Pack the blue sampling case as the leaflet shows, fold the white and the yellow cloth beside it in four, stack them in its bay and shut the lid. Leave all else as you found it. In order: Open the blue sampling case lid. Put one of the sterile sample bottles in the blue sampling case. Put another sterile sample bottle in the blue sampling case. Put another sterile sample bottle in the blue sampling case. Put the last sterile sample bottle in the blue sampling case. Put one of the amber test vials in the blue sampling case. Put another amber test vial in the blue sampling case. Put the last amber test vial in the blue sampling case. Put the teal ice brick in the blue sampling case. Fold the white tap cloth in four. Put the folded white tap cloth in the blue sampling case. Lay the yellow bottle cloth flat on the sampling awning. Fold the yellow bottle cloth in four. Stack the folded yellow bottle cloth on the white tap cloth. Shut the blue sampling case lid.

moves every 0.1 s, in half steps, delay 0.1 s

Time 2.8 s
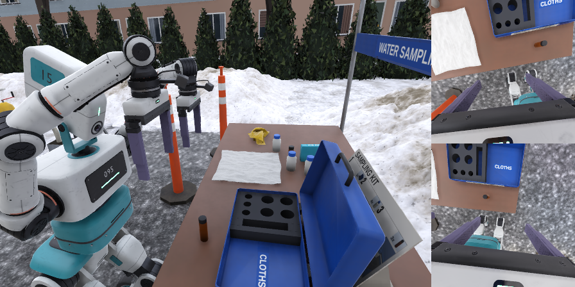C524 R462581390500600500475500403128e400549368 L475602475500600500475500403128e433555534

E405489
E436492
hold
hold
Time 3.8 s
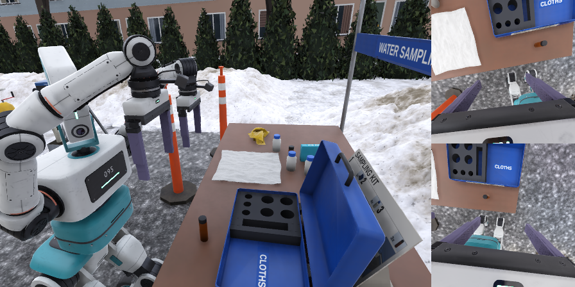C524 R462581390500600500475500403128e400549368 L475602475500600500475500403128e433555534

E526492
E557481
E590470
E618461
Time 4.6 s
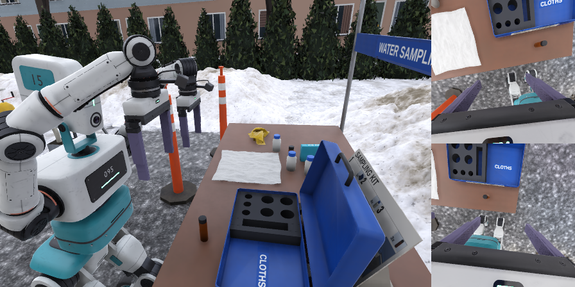C524 R462581390500600500475500403128e400549368 L475602475500600500475500403128e433555534

E574475
hold
hold
hold
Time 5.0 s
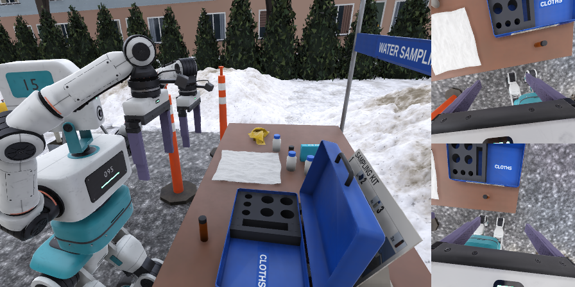C524 R462581390500600500475500403128e400549368 L475602475500600500475500403128e433555534

hold
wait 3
R500496500 L500496500
R500486500e500486500 L500486500e500486500
R500470500e500468500 L500470500e500468500
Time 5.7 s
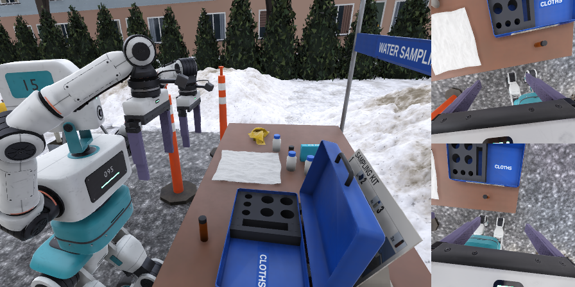C524 R462580390500600500475500403128e400549368 L475601475500600500475500403128e433555534

R500456500e502458502 L500456500e500458500
R500448500e501456510 L500448500e500456496
R500452500e499456508 L500452500e500458498
R500458500e500458504 L500458500e500460500
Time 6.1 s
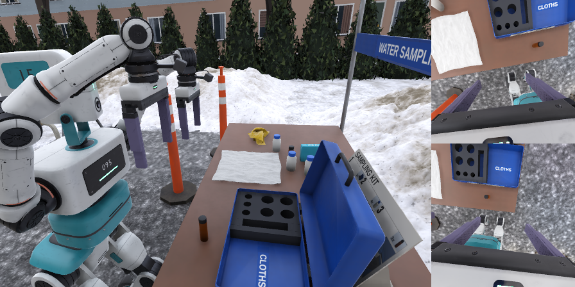C524 R462571390500600500475500403128e400541369 L475592475500600500475500403128e433547533

R500462500e500460498 L500462500e500460500
R500464500e503462492 L500464500e500460502
R500474500e497462488 L500474500e500462504
R500488500e497478492 L500488500e500478504
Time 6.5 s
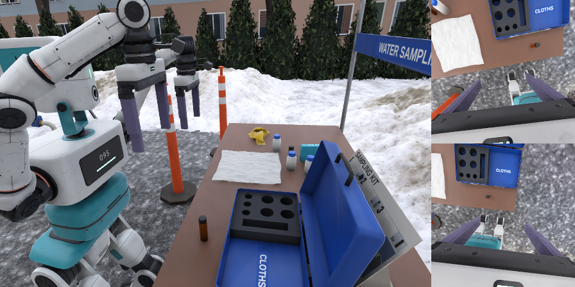C524 R462562390500600500475500403128e400532369 L475583475500600500475500403128e433538533

L500498500
hold
hold
hold
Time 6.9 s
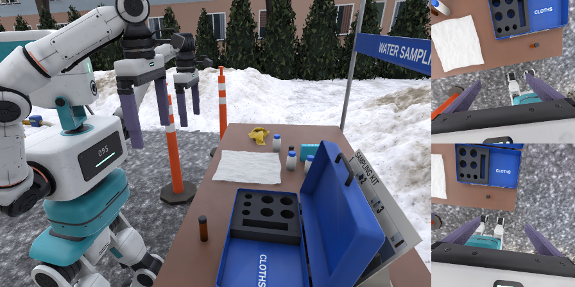C524 R462561390500600500475500403128e400529368 L475582475500600500475500403128e433535534

R500500500
B500500504
B500500511
B500500519
B500500527
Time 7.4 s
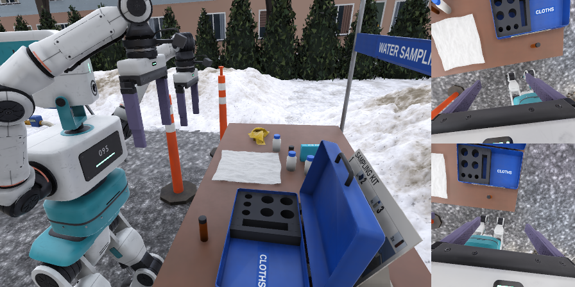C524 R463561392500600500477500403128e401529368 L475582478500600500477500403128e431535535

L500500502 B500500535
R502500502 B500500542
B500500548
B500500554
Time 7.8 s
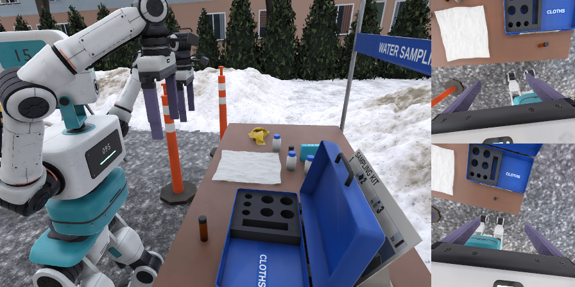C524 R469561403500600500488500401128e409529372 L471582490500600500488500401128e422535541

B500500560
L499500502 B500500565
B500500570
R499498502 B500500573
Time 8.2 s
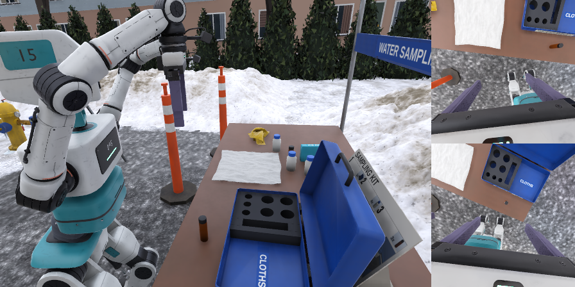C524 R476561424500600500507500400128e422529381 L461582509500600500508500400128e404535549

B500500576
B500500579
B500500581
B500500581
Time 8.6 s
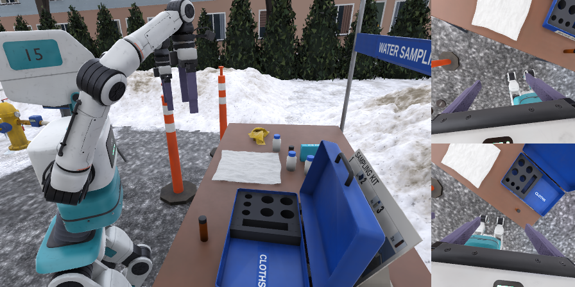C524 R479561450500600500531500405128e436529396 L444582529500600500531500405128e379535555

R500500500 B500500581
B500500580
B500500579
B500500576
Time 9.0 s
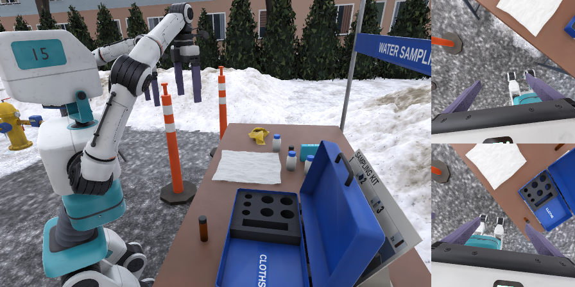C524 R475561477500600500554500416128e447529415 L421582545500600500554500416128e352535554

B500500573
B500500570
B500500566
B500500560
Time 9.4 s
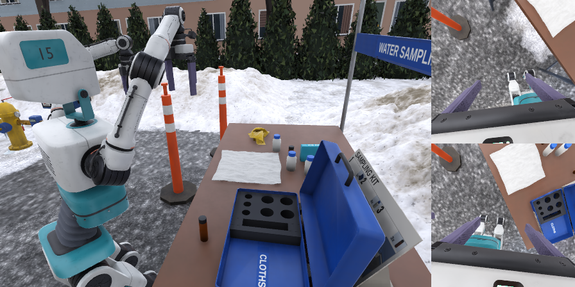C524 R465561500500600500571500430128e453529433 L398582554500600500571500430128e329535548

B500500554
B500500548
B500500542
R501500498 B500500535
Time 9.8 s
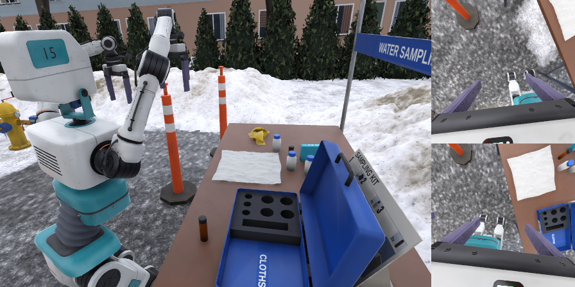C524 R456561515500600500582500442128e454529448 L380582558500600500582500442128e312535539

L502500500 B500500527
B500500519
B500500511
R502500500 L502500500
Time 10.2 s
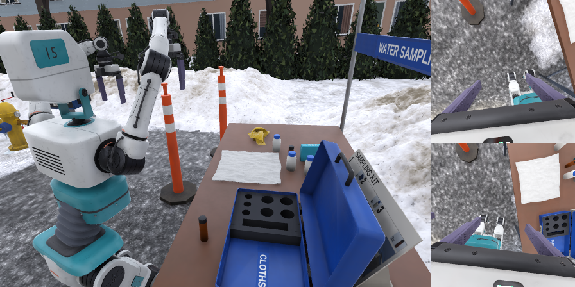C524 R450561522500600500586500449128e454529455 L372582558500600500586500449128e305535534

B504500501
B512500500
B520500500
B527500500
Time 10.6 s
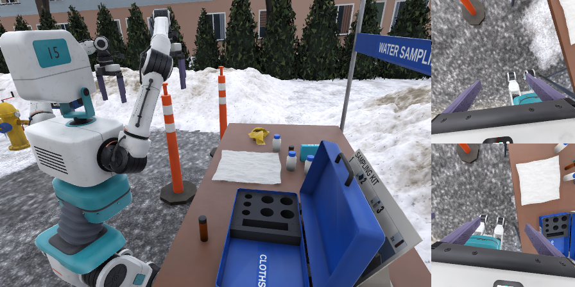C524 R452561524500600500586500449128e455529458 L374581561500600500586500449128e305535535

B534500501
B541500501
B547500501
B553500501
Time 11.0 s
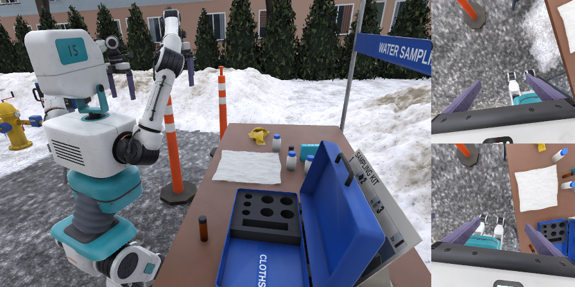C524 R460561538500600500586500449128e463529470 L382582575500600500586500449128e313535548

B557500501
B561500501
B564500501
B567500501
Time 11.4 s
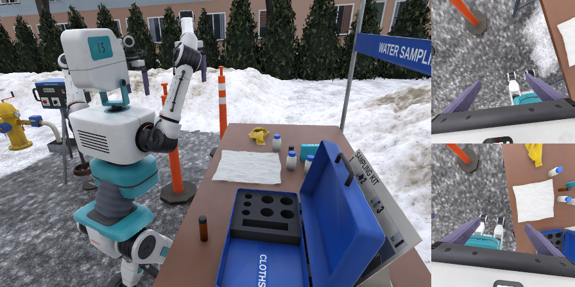C524 R473561561500600500586500449128e476529492 L395582597500600500586500450128e325535569

B569500501
B570500501
B569500501
B568500501
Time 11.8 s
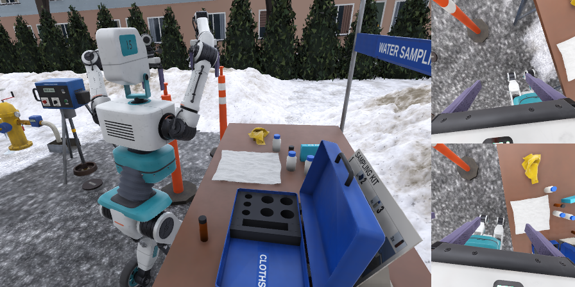C524 R489561588500600500586500450128e491529519 L410582624500600500587500450128e340535595

B567500501
B564501501
B560501501
B556500501
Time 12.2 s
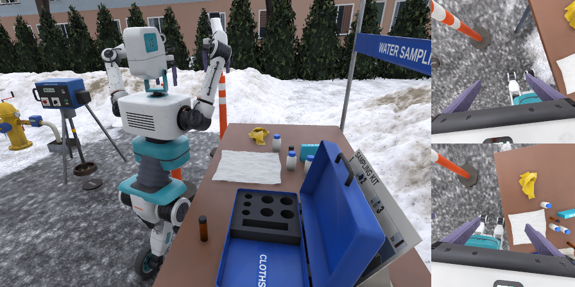C524 R503561614500600500587500450128e506529545 L424582650500600500587500450128e355535621

B552500501
B546500501
B540500501
B533500501
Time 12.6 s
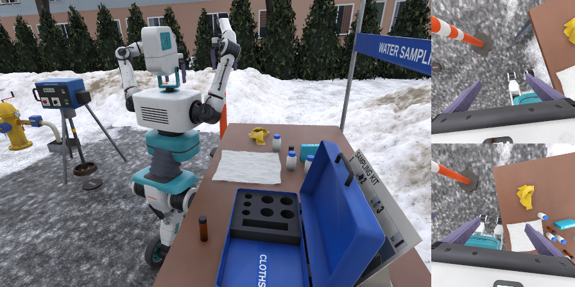C524 R514561634500600500587500450128e517529566 L435582669500600500587500450128e366535641

B526500500
B519500500
B512500500
hold
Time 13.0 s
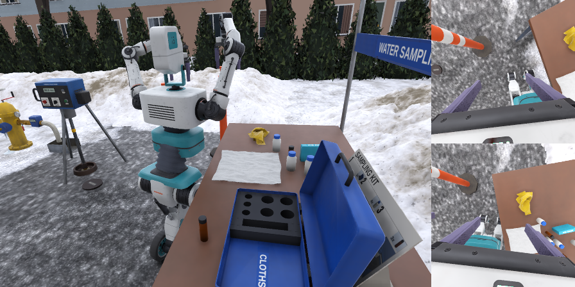C524 R519561643500600500587500450128e524529577 L440582678500600500587500450128e372535652

B500500498
B499500495
B500500492
B501500489
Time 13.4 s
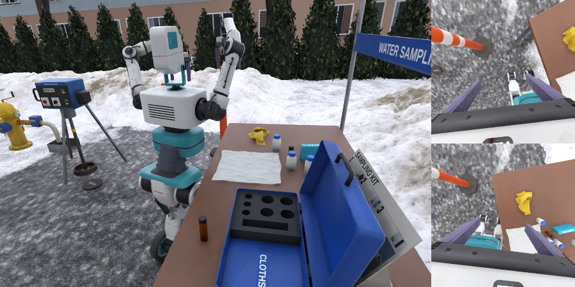C524 R520561642500600500586500449128e524529577 L441582678500600500586500450128e373535653

B501500487
B500500485
B500500484
B500500485
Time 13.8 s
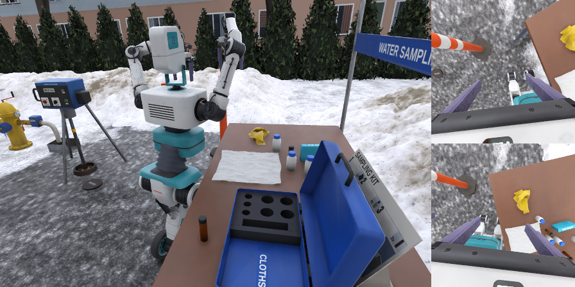C524 R523561639500600500584500446128e524529574 L446582678500600500584500446128e377535656

B500500486
B500500487
B500500488
B500500491
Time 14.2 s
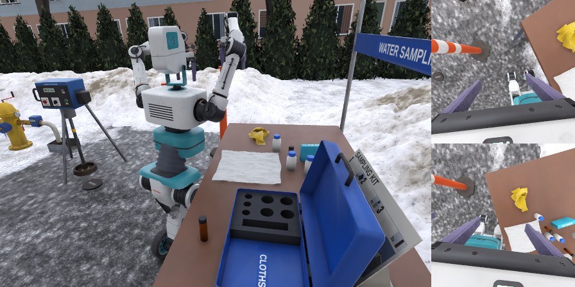C524 R526561635500600500582500442128e525529570 L451582678500600500582500442128e381535658

B500500494
hold
hold
hold
hold
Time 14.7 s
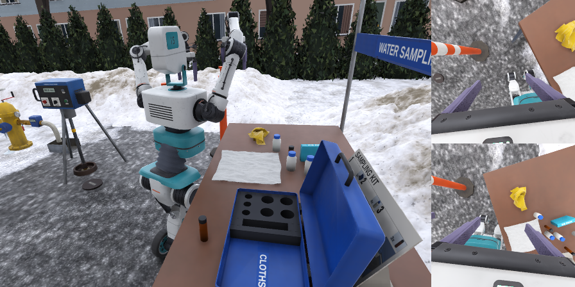C524 R527561634500600500581500441128e525529568 L452582678500600500581500441128e383535659

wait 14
E494503
E474514
E443531
E410550
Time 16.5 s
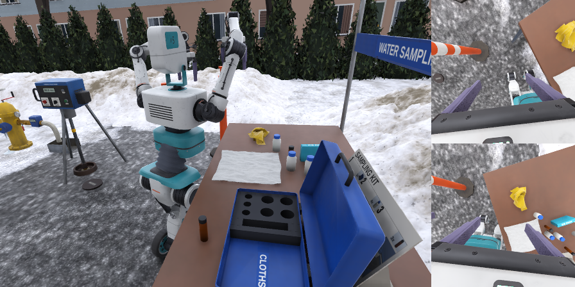C524 R527561634500600500581500441128e525529568 L452582678500600500581500441128e383535659

E383565
E367573
E365574
E377568
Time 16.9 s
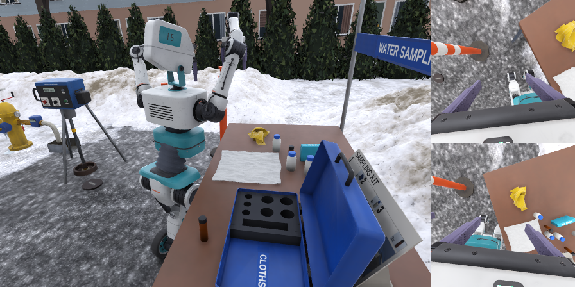C524 R527561634500600500581500441128e525529568 L452582678500600500581500441128e383535659

E402554
E437535
hold
hold
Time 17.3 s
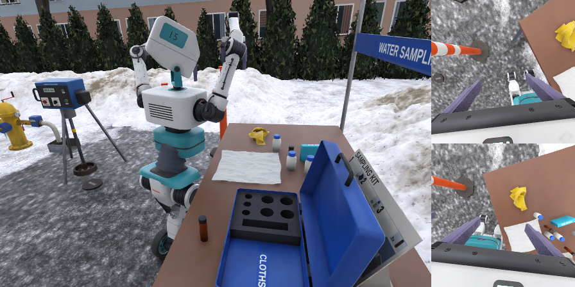C524 R527561634500600500581500441128e525529568 L452582678500600500581500441128e383535659

hold
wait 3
E499500
E488505
E462516
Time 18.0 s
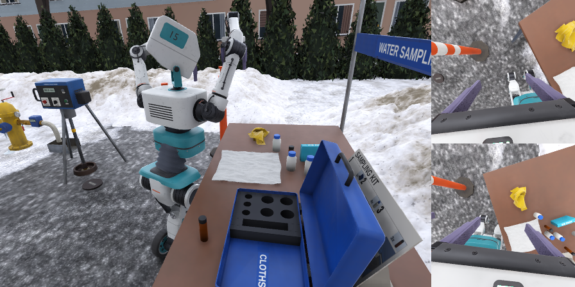C524 R527561634500600500581500441128e525529568 L452582678500600500581500441128e383535659

E429531
E400543
E386549
E390547
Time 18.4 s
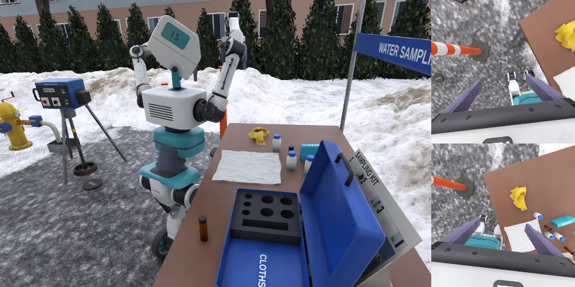C524 R527561634500600500581500441128e525529568 L452582678500600500581500441128e383535659

E411538
E445524
hold
hold
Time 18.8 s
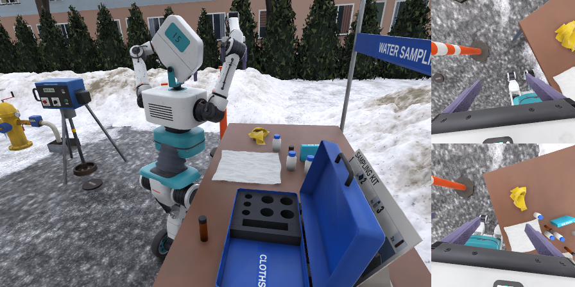C524 R527561634500600500581500441128e525529568 L452582678500600500581500441128e383535659

hold
hold
hold
hold
R510508498502502499500
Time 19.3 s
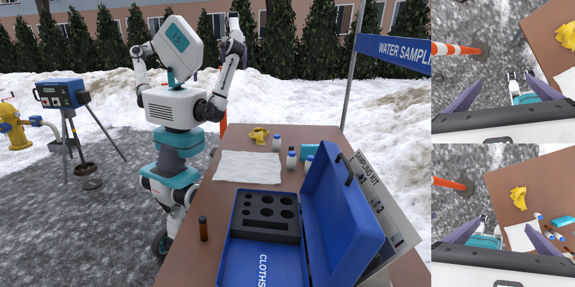C524 R527561634500600500581500441128e525529568 L452582678500600500581500441128e383535659

R522516495501506497500
R531522491502508495500
R537528490504510494500e536508472
R544532485504510494500
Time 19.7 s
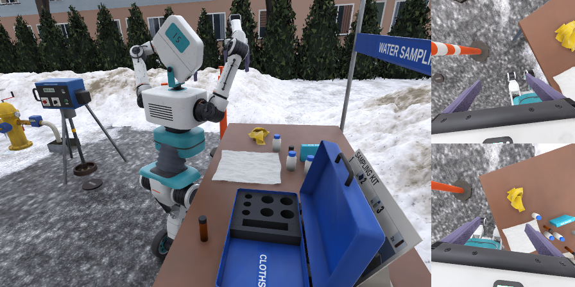C524 R532565633503600501578499437128e527529565 L452582678500600500581500441128e383535659

R553538481506512493500
R560542478508516492500
R565548474507518491500e547524453
R570552470506518489500e556534452
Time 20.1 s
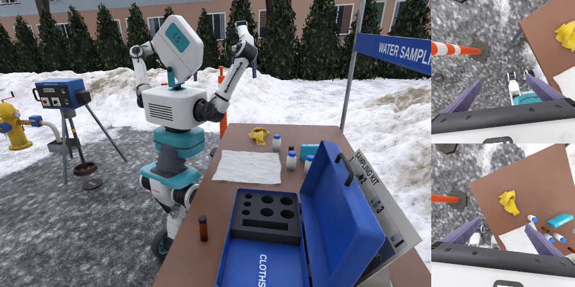C524 R544574628509599505570498429128e536532556 L452582678500600500581500441128e383535660

R574554466506520489500e554536448
R576554463509520490500e551540447
R574552459508522488500e549546446
R573550458508522488500e545550448
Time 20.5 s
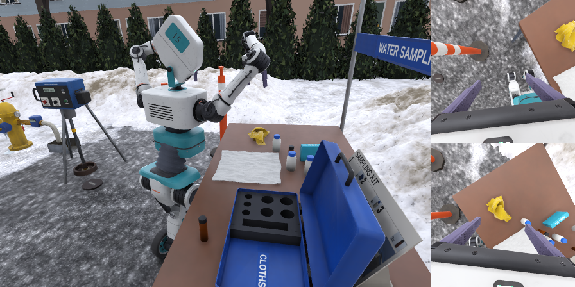C524 R561586620518598509559497419128e548540544 L452582678500600500581500441128e383535659

R572548456508522488500e541552448
R574546450508522488500e533552446
R574544449508524488500e532558447
R575540446507524486500e525558448
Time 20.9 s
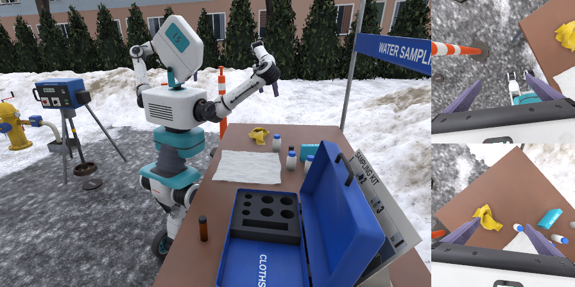C524 R577596610529595511543497410128e557552532 L452582678500600500581500441128e383535659

R576536443507524486500e517554449
R572530440505528487500e516556456
R571528437503530488500
R567526432501532491500
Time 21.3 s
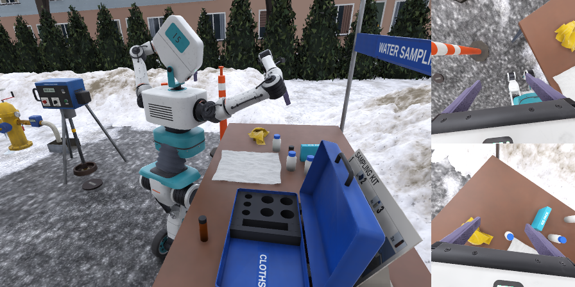C524 R594604597540591509524499403128e562565521 L452582678500600500581500441128e383535659

R564522427499534492500
R561522424497532493500
R557522419495532493500
R552520414495532493500
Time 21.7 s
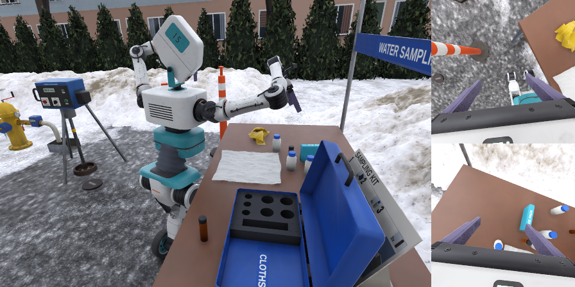C524 R606609583546589499502498400128e563574514 L452582678500600500581500441128e383535659

R549520411497532493500
R546518410497532493500
R544516409497530493500
R540514406497530493500
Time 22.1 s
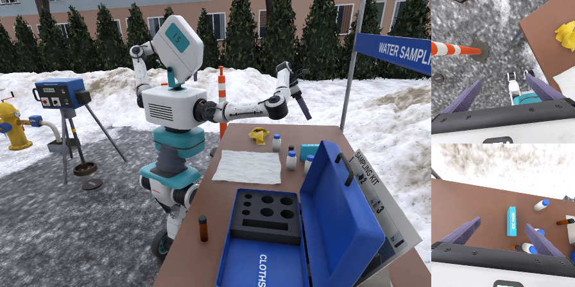C524 R619614561548586484475496403128e562583507 L452582678500600500581500441128e383535659

R536514406495530493500
R533512405496528495500
R532512403498528494500
R528510403497528493500
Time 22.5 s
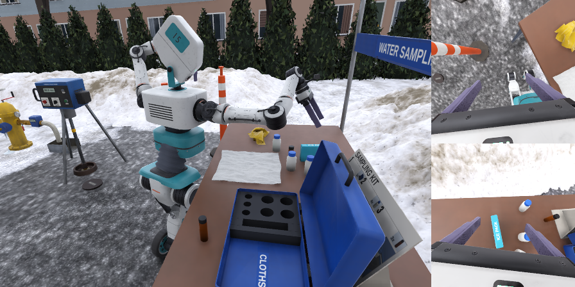C524 R627617540547584472454496411128e560593502 L452582678500600500581500441128e383535659

R526510404495526493500
R525508402495526493500
R523506401498526494500
R520506400498526494500
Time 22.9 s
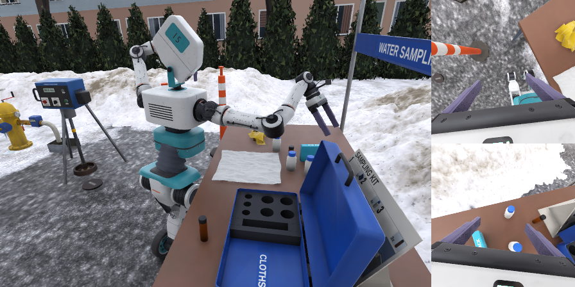C524 R632619518543581461437496423128e558600498 L452582678500600500581500441128e383535659

R518504401495526493500
R517502408495524493500
R515502413498522494500e490500487
R510502422498518496500
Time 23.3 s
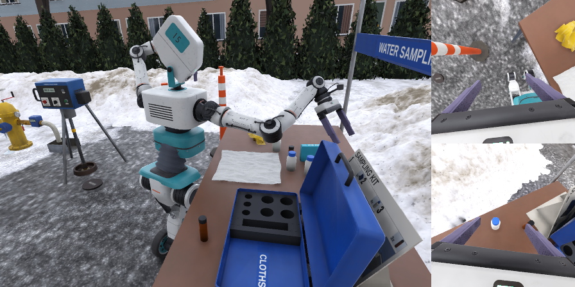C524 R636620499539579452424498435128e555604495 L452582678500600500581500441128e383535659

R509500431498516494500
R508500442498514494500
R506500449497512497500
R504498459497510499500
